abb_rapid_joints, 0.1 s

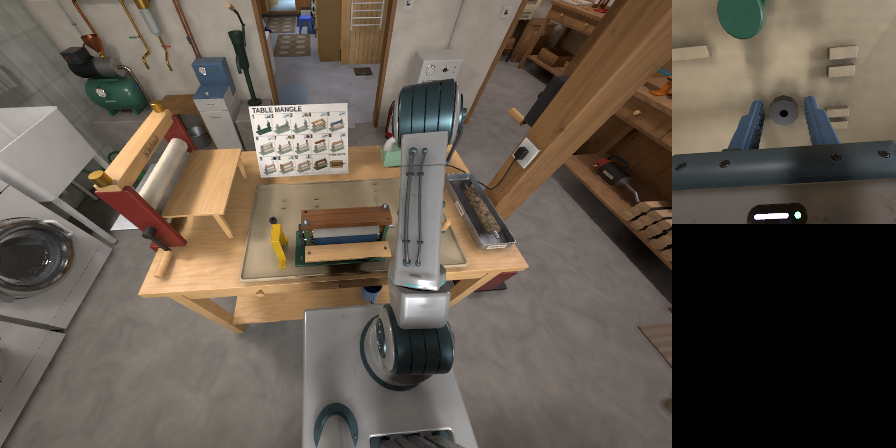R joints 3 42 -22 117 35 27 -142, 477 -157 24, 1 0 -100, -100 0 -1, 42. Torso joints 599. Base. Camera -3 145 741, 59 -4 -81, -7 -100 0
MoveAbsJ [2.6,42.5,-22.3,117.1,35.5,26.8,-141.7], vmax, fine, tool0;
g_MoveTo 41.5;
Set_torso [598.8];
Set_base [0.0,0.0,0.0];

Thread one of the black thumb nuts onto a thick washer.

g_MoveTo 1.5;
Set_base [0.0,0.2,0.0];
